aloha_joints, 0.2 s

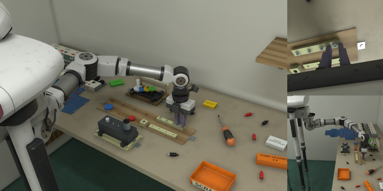R joints -17 92 102 83 85 79 123, 770 -238 36, -2 0 -100, -14 -99 1, 17. Torso joints 642. Camera -229 -677 892, 72 44 -55, 49 -87 -6
[-0.288, 1.607, 1.777, 1.441, 1.491, 1.374, 2.141, 0.16, 0.642]

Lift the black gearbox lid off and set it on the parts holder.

[-0.343, 1.649, 1.754, 1.517, 1.465, 1.394, 2.024, 0.52, 0.642]
